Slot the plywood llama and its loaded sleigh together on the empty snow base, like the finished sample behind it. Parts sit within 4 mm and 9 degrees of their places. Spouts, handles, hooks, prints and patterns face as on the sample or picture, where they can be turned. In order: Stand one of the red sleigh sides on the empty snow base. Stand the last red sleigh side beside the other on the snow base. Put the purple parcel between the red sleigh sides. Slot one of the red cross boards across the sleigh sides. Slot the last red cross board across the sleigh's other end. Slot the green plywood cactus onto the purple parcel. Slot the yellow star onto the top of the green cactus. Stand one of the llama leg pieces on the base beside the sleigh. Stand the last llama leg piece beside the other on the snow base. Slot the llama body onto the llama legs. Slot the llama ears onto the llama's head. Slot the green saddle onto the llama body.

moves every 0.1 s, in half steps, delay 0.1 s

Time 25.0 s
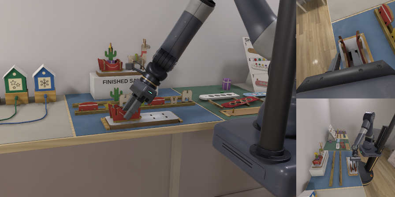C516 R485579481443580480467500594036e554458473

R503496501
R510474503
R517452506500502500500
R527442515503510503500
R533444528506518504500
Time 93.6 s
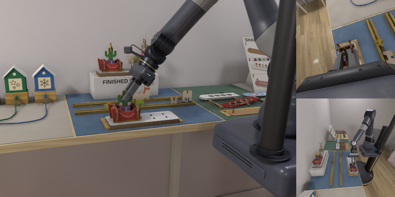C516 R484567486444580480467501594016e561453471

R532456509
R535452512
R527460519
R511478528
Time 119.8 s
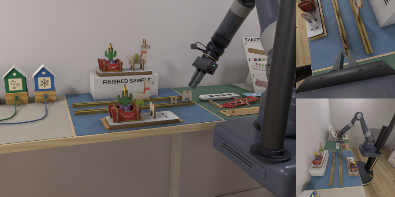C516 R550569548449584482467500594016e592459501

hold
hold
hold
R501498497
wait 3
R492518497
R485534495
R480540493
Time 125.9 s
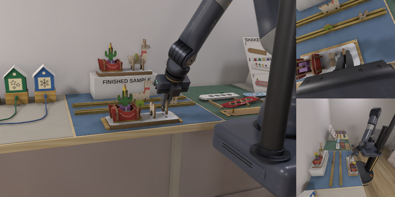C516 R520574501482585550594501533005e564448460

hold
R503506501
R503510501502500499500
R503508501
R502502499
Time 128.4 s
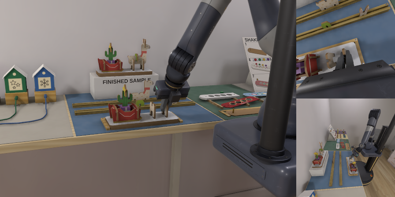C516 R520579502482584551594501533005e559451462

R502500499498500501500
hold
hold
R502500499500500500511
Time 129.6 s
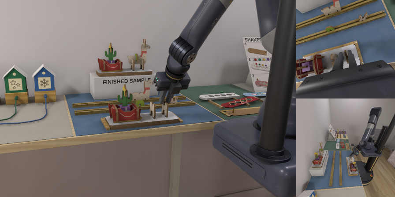C516 R520571502480584550594502534016e566447459

R489468548501476513500
R487476559500470515500
R489482558501466513500
R488486552502464510500
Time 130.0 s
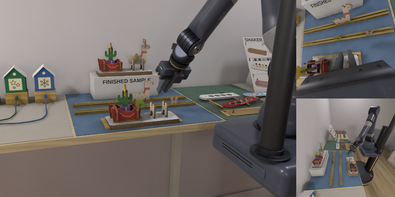C516 R517564513463581545585511551016e575444462

R490488549501464508500
R493490546501466508500
R492490544501464508500
R490492540502464506500
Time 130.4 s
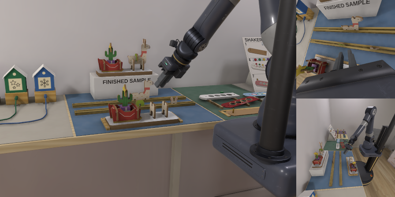C516 R514562523447578534568515572016e578445470

R492492540501464504500
R493492537503464503500
R496492534503464503500
R496494534503464501500
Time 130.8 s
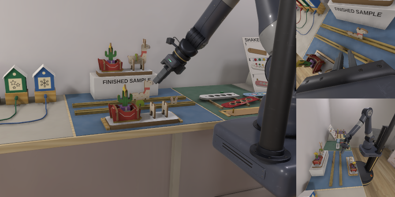C516 R512560532438576519544514589016e579448478

R496494534504464500500
R496494534506464500500
R497494531506466500500
R498494533506466500500
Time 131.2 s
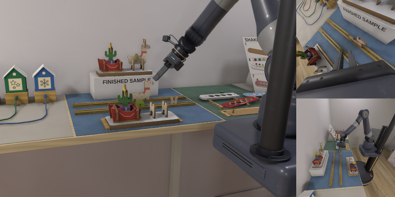C516 R511559540435576504518511598016e579453487

R498496533506466498500
R497496536507464495500
R497496536509464494500
R498498538509466494500
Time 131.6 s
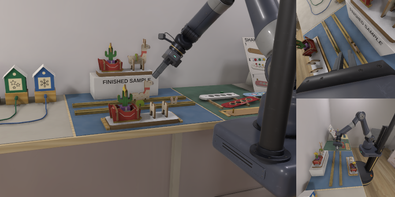C516 R510558547438578490491506599016e577458495

R499500539509468494500
R497500536509474494500
R498504527505484496500
R497504514
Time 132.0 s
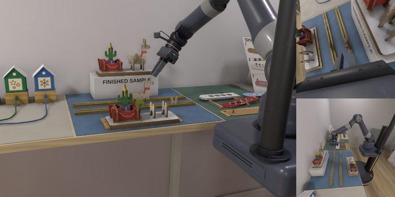C516 R509559556445581482470500595016e575465502

R499502507503498501500
hold
R502498499500500500500
hold
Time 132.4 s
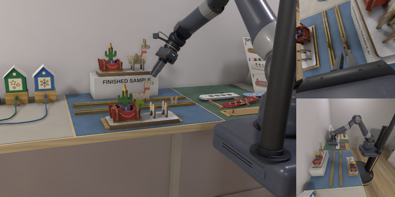C516 R509560557445582482468500595016e574467504

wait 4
R503498497
hold
R501498497
hold
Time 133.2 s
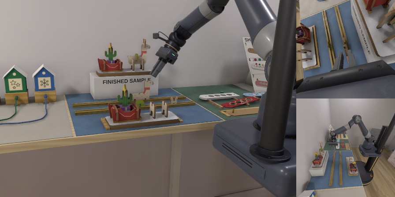C516 R509559557445582481468500595016e574467504

hold
R486516493
R471538488
R464554484
R461558483
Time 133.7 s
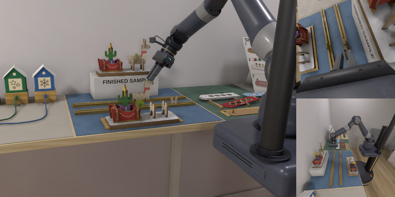C516 R504565555445582481468500595016e571469505

R464554484
R470546488
R477534492
R484524493
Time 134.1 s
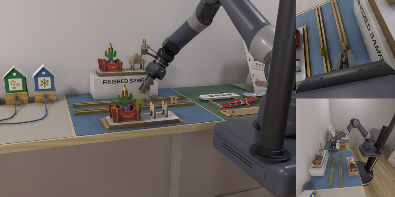C516 R496577552445582481468500595016e565476508

hold
R501502497
hold
R502498499
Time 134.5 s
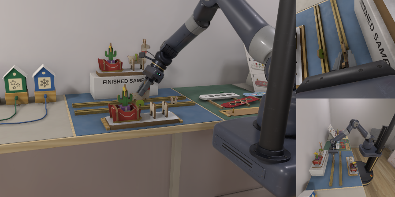C516 R495579552445582481468500595016e563478508

R502498499500500500483
hold
hold
hold
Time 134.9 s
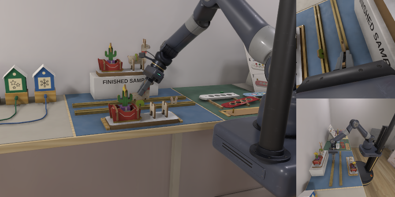C516 R495580552446582481468500595006e563478508

R502494499
R502476499
R502456495
R508448482
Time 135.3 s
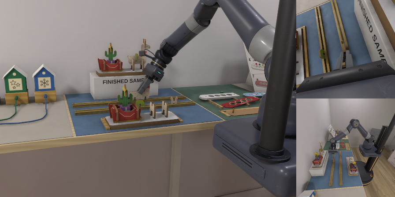C516 R495576552445582481468500595006e563477508

R513452467
R521456444
R528462424500498500500
R532468412
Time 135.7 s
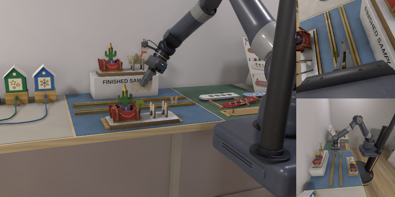C516 R498566543445582482468500595006e567467501

R532474408
R532476408
R532478408
R532480408
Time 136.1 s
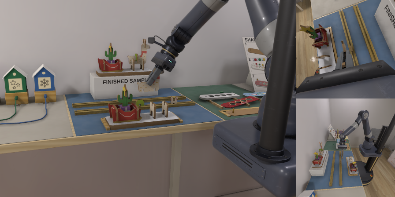C516 R505561523445582482467500595006e572455488

R532480412
R529484422
R526490429
R521500444
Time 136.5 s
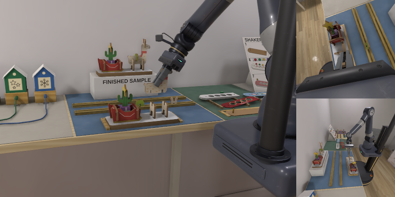C516 R512558504445582482467500595006e579447475

R516508459
R510512477
R503512492
R500510500
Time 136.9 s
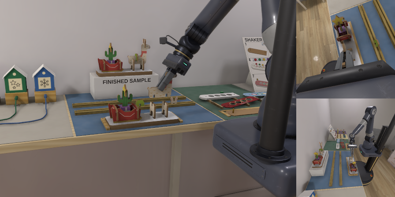C516 R514560497446582481467500594006e581445470

R500506500
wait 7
R503500501
hold
hold
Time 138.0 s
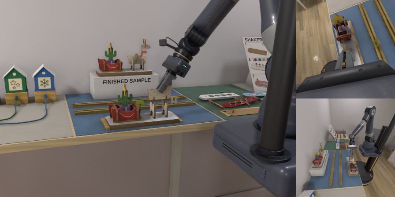C516 R514561497446582481467500594006e580445471

hold
R501508502
R500514504
R501510504
hold
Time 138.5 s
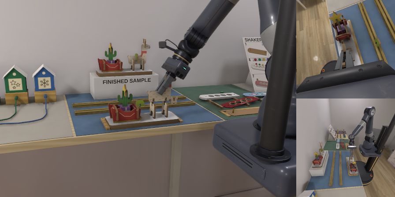C516 R514563498446582481467500594006e579446473

hold
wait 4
R499502498
R499504498
R502506499
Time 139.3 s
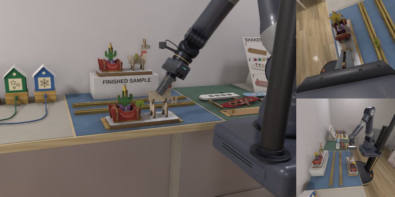C516 R514563498446582481467500594006e578446473

R502508499
R502514499
R502520499
R504524499
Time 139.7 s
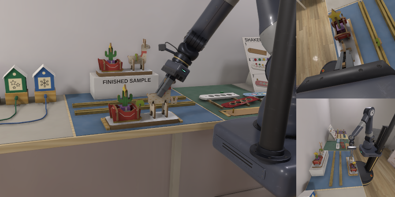C516 R514566497446582481467500594006e577447474

R504524499
R502518499
R500514500
R499514498
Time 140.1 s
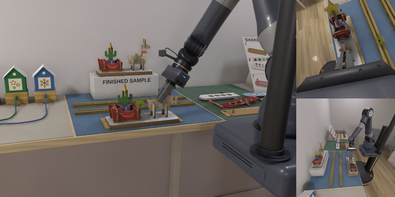C516 R514570497446582481467500594006e574449477

R499518498
R499520498
hold
hold
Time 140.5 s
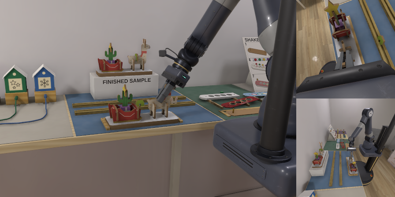C516 R514570497445581481467500594006e574450478

R499510498499500498500
R502502499
R502500499
hold
hold
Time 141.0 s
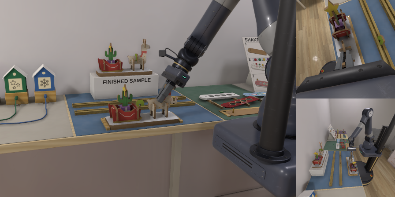C516 R514570497446582481467500594006e574450477

R502500499500500500511
hold
hold
hold
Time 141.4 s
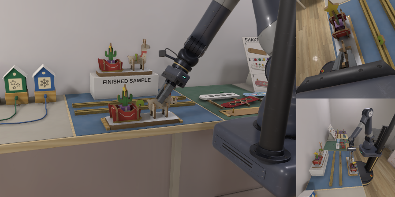C516 R514570497446582481467500594017e574450478

R507488501
R520470507
R537448511
R546432514
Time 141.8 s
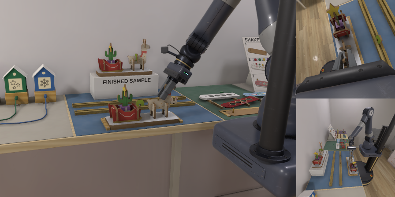C516 R517566499446582481467500594017e577448476

R547434516
R540448519
R531470529499500498500
R527494545
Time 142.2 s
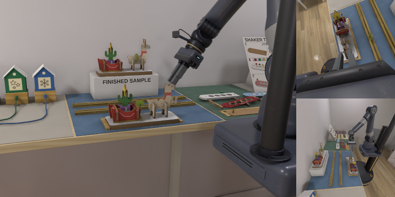C516 R526553503445582481467500595017e588443467

R526516565
R528530581501500497500
R529536590503500497500
R527538590
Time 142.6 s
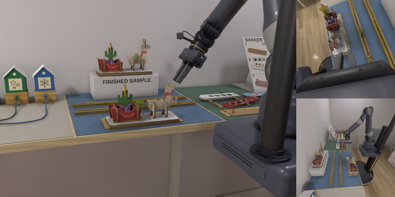C516 R532557518447583481467501594017e588445476

R527538584501500497500
R523536575503500497500
R518534562
R513528549
